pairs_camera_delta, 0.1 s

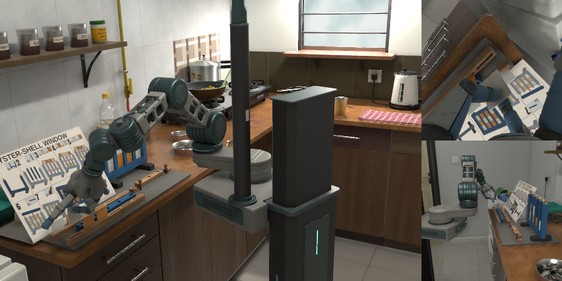R -405 213 1428, -41 77 49, -78 -57 26, 0, tips 0 5 148, 126 0 136, 0 20 158, -127 0 135. Base. Camera 1548, -4 -95 -30

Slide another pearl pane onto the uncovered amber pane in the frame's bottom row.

position x=+8 y=-43 z=+28 rotation rx=+0.1 ry=+0.1 rz=+0.0 thumb thumb_x=+0 thumb_y=+2 thumb_z=-2 index index_x=-1 index_y=+0 index_z=+1 middle middle_x=+0 middle_y=-7 middle_z=-3 | base forward=+0 left=+0 turn_left=+0.0
